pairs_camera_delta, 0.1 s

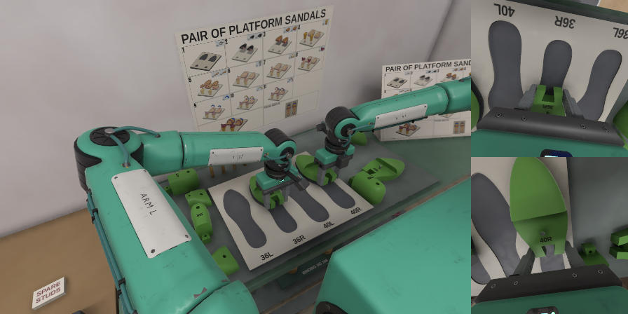R 307 68 774, 8 78 62, 91 -31 29, 59. L 124 134 720, 9 78 62, -91 32 -27, 53. Base. Camera 614, -8 -78 -62

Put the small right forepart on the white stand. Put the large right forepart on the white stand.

R: position x=+0 y=+1 z=+1 rotation rx=+0.5 ry=-0.1 rz=+0.1 grip=-10 | L: position x=-1 y=+0 z=-1 rotation rx=+0.2 ry=+0.0 rz=+0.2 grip=-10 | base forward=+0 left=+0 turn_left=+0.0
